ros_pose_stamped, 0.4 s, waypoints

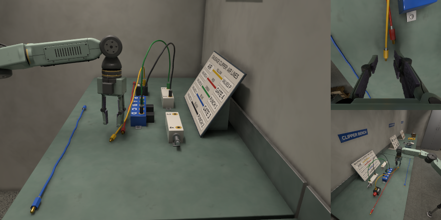R 829 -229 71, -2 -8 -100, 97 -23 0, 39. Base. Camera 934 -1074 452, 8 92 -38, 100 -8 2
pose: {position: {x: 0.8287, y: -0.2286, z: 0.0709}, orientation: {x: 0.784, y: 0.619, z: -0.035, w: 0.026}}
gripper: {position: 0.0395}
base: {forward: 0.0000, left: 0.0000, turn_left: 0.000}

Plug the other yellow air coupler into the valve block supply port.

pose: {position: {x: 0.8304, y: -0.2291, z: 0.0213}, orientation: {x: 0.821, y: 0.569, z: -0.037, w: 0.024}}
gripper: {position: 0.0305}
base: {forward: 0.0001, left: 0.0000, turn_left: 0.000}
